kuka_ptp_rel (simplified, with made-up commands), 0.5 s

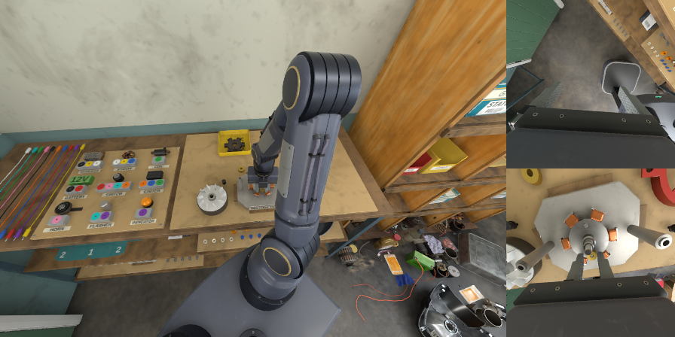R joints -4 17 -37 129 -15 27 25, 297 -349 90, 1 0 -100, -69 -73 -1, 26. L joints 21 -3 -6 94 -18 80 -25, 326 440 326, 0 0 -100, 0 -100 0, 110. Torso joints 582. Base. Head -43 52. Camera 28 -51 739, 45 -42 -79, -68 -73 0

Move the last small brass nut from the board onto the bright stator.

R: PTP_REL {A1 -2.72, A2 -6.68, A3 -2.28, A4 -9.46, A5 -1.24, A6 14.96, A7 -3.96}
R: GRIP(31.7)
L: PTP_REL {A1 -0.02, A2 0.06, A3 0.03, A4 -0.07, A5 -0.01, A6 0.04, A7 0.05}
